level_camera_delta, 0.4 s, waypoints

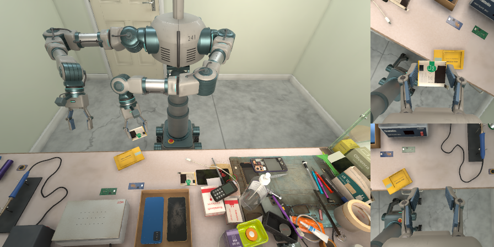R -418 531 483, 2 87 -49, -100 -1 -6, 60. L -193 573 493, 18 93 -32, -87 0 -49, 64. Base. Camera 707, 2 72 70, 100 -3 0

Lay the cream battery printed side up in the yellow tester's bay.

R495502500500500499500 L496501499500500499499 B501402499
